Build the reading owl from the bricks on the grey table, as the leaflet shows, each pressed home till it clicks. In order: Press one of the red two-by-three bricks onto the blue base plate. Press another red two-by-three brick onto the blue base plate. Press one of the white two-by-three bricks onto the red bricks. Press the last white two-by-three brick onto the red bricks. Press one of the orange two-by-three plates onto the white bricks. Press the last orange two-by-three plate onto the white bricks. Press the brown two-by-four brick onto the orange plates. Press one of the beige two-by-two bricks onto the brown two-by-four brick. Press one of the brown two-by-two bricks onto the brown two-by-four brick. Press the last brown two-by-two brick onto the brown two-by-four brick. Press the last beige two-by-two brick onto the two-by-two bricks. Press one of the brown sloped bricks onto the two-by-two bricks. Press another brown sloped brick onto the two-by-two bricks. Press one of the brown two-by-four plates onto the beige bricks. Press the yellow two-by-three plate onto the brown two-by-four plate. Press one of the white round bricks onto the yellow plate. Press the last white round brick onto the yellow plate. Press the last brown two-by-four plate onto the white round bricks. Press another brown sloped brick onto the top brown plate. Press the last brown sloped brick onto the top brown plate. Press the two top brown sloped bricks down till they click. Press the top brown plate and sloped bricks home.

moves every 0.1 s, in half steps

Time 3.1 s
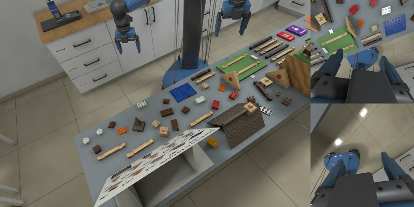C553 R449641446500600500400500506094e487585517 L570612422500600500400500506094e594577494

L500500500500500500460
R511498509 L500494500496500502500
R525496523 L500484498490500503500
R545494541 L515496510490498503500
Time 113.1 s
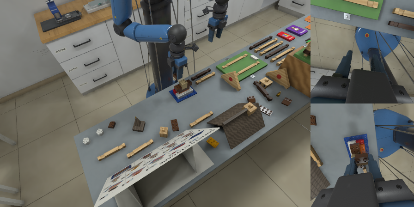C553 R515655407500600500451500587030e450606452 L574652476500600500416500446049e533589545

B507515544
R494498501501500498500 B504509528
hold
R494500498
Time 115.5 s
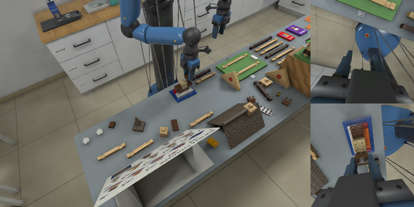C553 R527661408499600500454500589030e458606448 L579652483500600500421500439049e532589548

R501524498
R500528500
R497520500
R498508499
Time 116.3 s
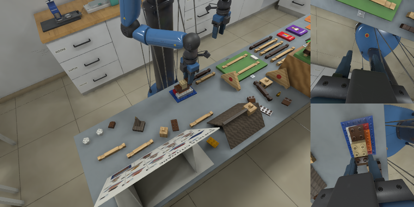C553 R526667408499600500454500589030e458606448 L579652483500600500421500439049e532589548

R500514500
R500522500
R500524500
R500528500
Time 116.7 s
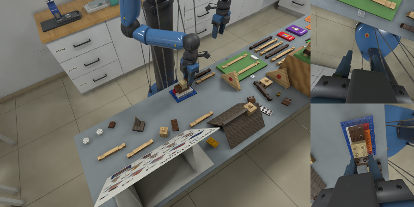C553 R527668408499600499455501589031e458606448 L579652483500600500421500439049e532589548

R500528500
hold
R500512500
R500500500
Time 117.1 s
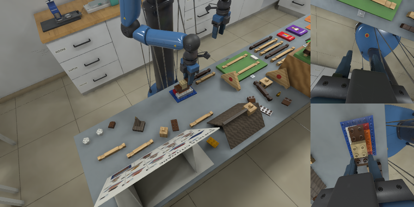C553 R527668408499600499454500589030e458607448 L579652483500600500421500439049e532589548

R500498500
hold
hold
R499498502500500500510
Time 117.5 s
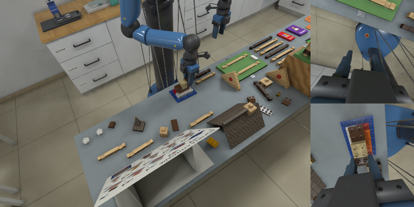C553 R527668408499600500454500589030e458607448 L579652483500600500421500439049e532589548

R500498500500500500509
hold
hold
R498496499
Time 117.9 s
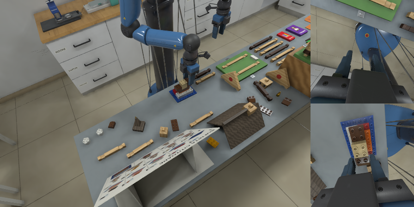C553 R527668408499600500454500589039e458606448 L579652483500600500421500439049e532589548

R497478498
R493460493500502500500
R476452471500504500500
R456454445500508500504
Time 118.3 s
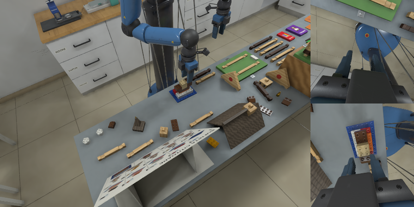C553 R523659403500600500456500590039e458606450 L579652483500600500421500439049e532589548

R443466428500512500500
R438482420499512502500
R435492418499514502500
R434498417499514502500
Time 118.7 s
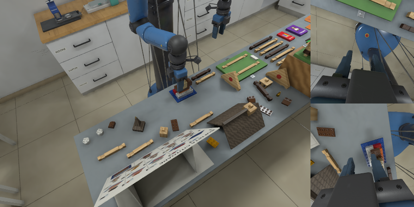C553 R509655386500600500466500594043e468607455 L579652483500600500421500439049e532589548

R431502420499516502500
R427502422499518502500
R422502426499518502500
R418502433500516500500
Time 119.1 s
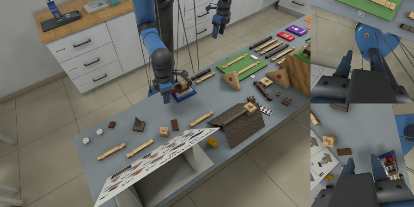C553 R492656370500600500478500598043e478609449 L579652483500600500421500439049e532589548

R411502443500518500500
R405502451499518502500
R401502460499518502500
R400502469499520502500
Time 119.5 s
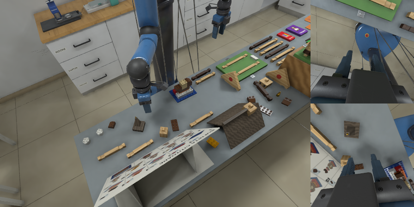C553 R471656360501600500492500600043e481610439 L579652483500600500421500439049e532589548

R397502477499520502500
R394502484500518503500
R394504492500516503500
R396506496499516502500
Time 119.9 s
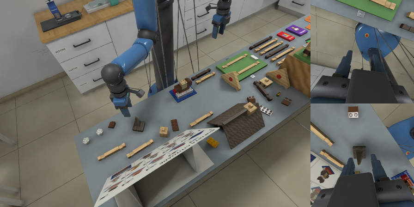C553 R448657357500600500506500600043e479610431 L579652483500600500421500439049e532589548

R395514497499516502500
R399526498502514501500
R409544498502512501500
R422560497499512502500
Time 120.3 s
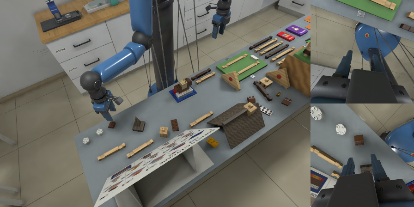C553 R428664357501600500516499599043e473609423 L579652483500600500421500439049e532589548

R448568498499510502500
R474566499
R490552500499502502500
R497536500
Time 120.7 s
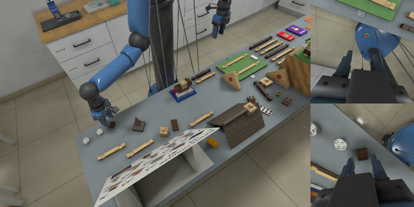C553 R422677357501600500520500598043e470609420 L579652483500600500421500439049e532589548

R500518500
hold
hold
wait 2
R501500498
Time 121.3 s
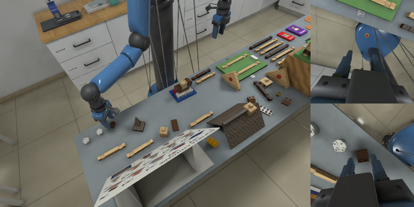C553 R422678357500600500520500598043e470609420 L579652483500600500421500439049e532589548

hold
R500500497
hold
hold
hold
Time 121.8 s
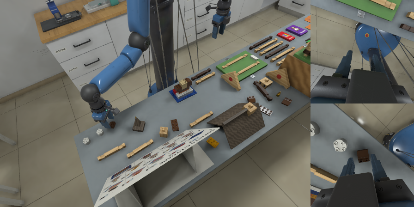C553 R422679356500600500520500598043e470609420 L579652483500600500421500439049e532589548

R500510503
R502520504
R500524503
R500524500
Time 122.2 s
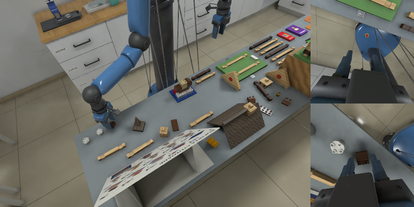C553 R422682357500600500520500598043e469608420 L579652483500600500421500439049e532589548

R500518500
R500510500
R500504500
hold
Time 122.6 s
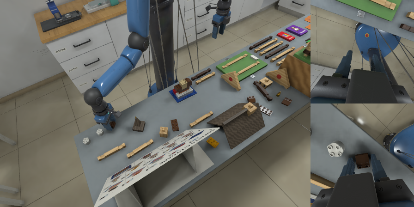C553 R422685357500600500520500598043e469608419 L579652483500600500421500439049e532589548

hold
R500500500500500500460
R500500500500500500460
R500500500500500500460
R500500500500500500462
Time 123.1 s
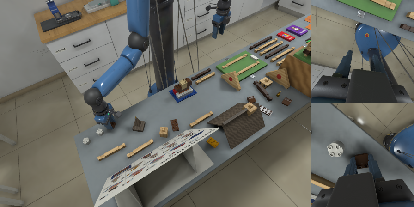C553 R422685357500600500520500598031e469608419 L579652483500600500421500439049e532589548

hold
hold
R502488501
R502468501
R506444499500496500500
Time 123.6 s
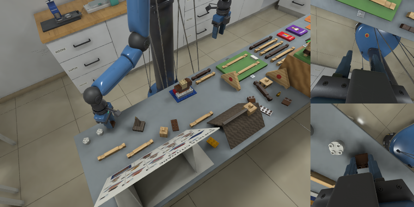C553 R422682357500600500520500598030e470609420 L579652483500600500421500439049e532589548

R516422499500492500500
R530412499502490501500
R550416498503488500500
R568430496501486498500
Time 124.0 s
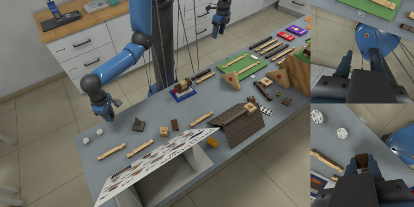C553 R429664356499600500513500599030e473609423 L579652483500600500421500439049e532589548

R586448496501484498500
R596468496501482498500
R601484495501480498500
R603494499501480498500
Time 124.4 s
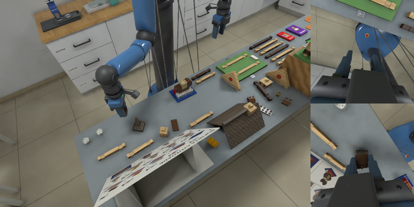C553 R449656355499600500499500600030e478610428 L579652483500600500421500439049e532589548

R604498504498480499500
R602500515498480499500
R601500527501480498500
R599500537501480498500
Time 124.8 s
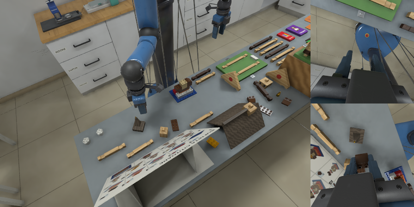C553 R471655359499600500484500599030e481610437 L579652483500600500421500439049e532589548

R593500548500480497500
R585502560500482497500
R577502568500482500500
R569500575500482500500
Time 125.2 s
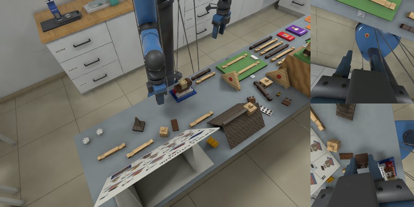C553 R488655369499600500472500596030e479609449 L579652483500600500421500439049e532589548

R565502582501482498500
R561504584501484498500
R558504584501486498500
R553506578501490498500
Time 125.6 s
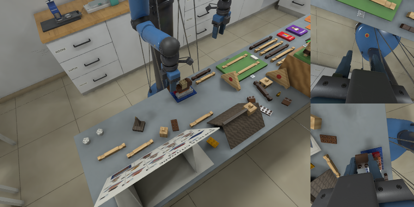C553 R504655389499600500459500591030e468606460 L579652483500600500421500439049e532589548

R546512566501492498500
R536518547501494498500
R519522525
R508520510
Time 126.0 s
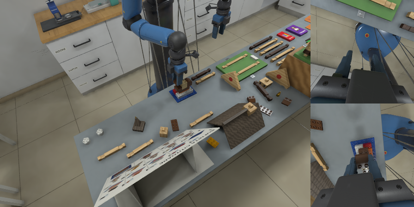C553 R511658399499600500455500589030e459604460 L579652483500600500421500439049e532589548

R502510504
R502502501
hold
hold
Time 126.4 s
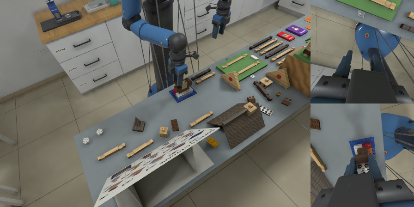C553 R512660400500600500455500589030e459604460 L579652483500600500421500439049e532589548

R500508503
R501516506
R500524503
R502526501
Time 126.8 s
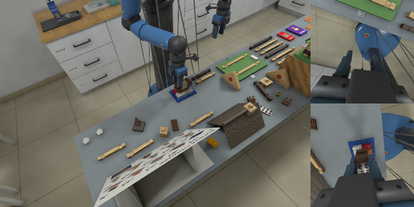C553 R512664401500600500455500589030e458604460 L579652483500600500421500439049e532589548

R502518501
R503508502
R502504501
R500504500
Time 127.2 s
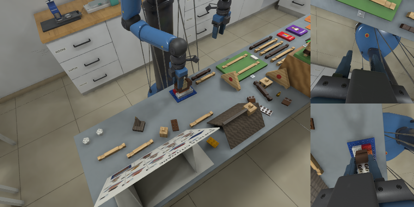C553 R512666401500600500455500589030e458604459 L579652483500600500421500439049e532589548

R500506500
R500508500
R500514500
R500522500
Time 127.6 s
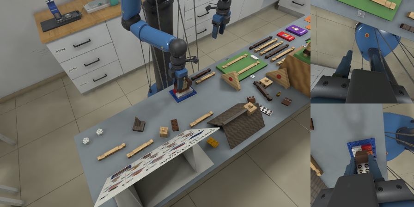C553 R512668401500600500455500589031e458604459 L579652483500600500421500439049e532589548

R500524500
R500528500
hold
hold
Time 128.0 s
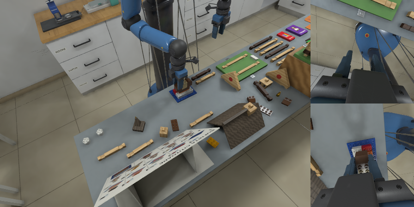C553 R512668401500600500455500589031e458604459 L579652483500600500421500439049e532589548

R500512500
R500500500
R500498500
hold
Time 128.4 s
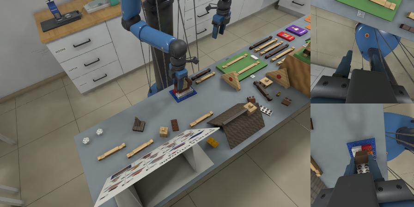C553 R512668401500600500455500589030e458604459 L579652483500600500421500439049e532589548

hold
hold
hold
hold
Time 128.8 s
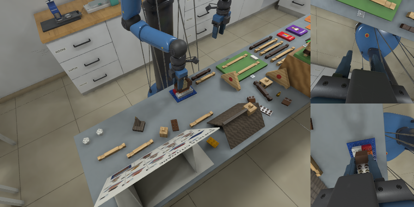C553 R512668401500600500455500589030e458604459 L579652483500600500421500439049e532589548

hold
R500498500500500500510
R500498500498500499509
hold
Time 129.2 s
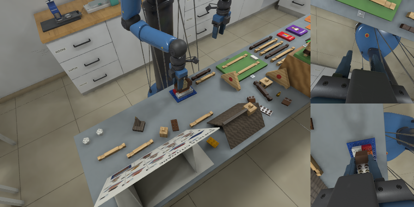C553 R512668401500600499455501589030e458604460 L579652483500600500421500439049e532589548

hold
R500500500
hold
R500490497502498501500
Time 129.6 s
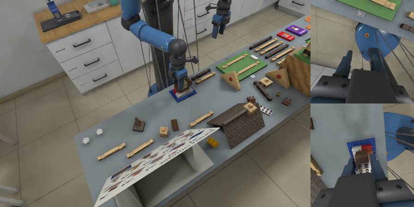C553 R512668401500600500455500589039e458604460 L579652483500600500421500439049e532589548

R498468496500496500500
R497460483500488500500
R493468461500476500500
R492480445500470500497
